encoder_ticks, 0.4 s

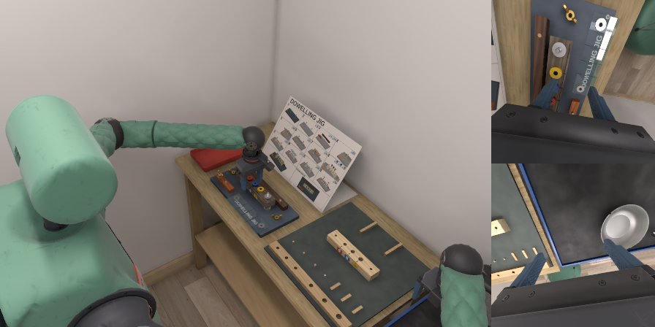R joints 59 49 -60 97 -109 97 -139, 811 -332 200, 0 0 -100, 0 -100 0, 110. L joints 43 58 -51 106 67 -92 -50, 714 402 124, 0 0 -100, -100 -2 0, 58. Torso joints 793. Camera 72 -575 1210, 41 65 -65, 85 -53 1
2721,2609,1360,3148,805,3150,467,110,2532,2713,1465,3253,2808,999,1481,58,793

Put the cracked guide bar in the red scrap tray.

2721,2610,1360,3150,805,3150,468,110,2530,2688,1457,3158,2788,1037,1413,58,793
